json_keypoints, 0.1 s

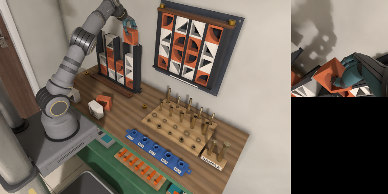R 640 120 1190, 10 -6 -99, 99 -6 10, 22, tips 13 21 104, 18 57 105, 3 54 105. Base. Camera -174 -622 1599, 62 46 -63, 62 -78 4
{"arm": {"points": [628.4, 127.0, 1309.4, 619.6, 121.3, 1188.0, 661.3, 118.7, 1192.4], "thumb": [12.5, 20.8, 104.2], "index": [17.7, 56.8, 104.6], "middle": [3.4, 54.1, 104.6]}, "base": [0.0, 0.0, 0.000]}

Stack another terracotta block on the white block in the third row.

{"arm": {"points": [628.0, 125.6, 1296.9, 626.5, 119.6, 1176.3, 653.4, 117.9, 1179.1], "thumb": [13.8, 29.9, 102.0], "index": [17.0, 51.1, 104.1], "middle": [3.4, 52.7, 103.9]}}
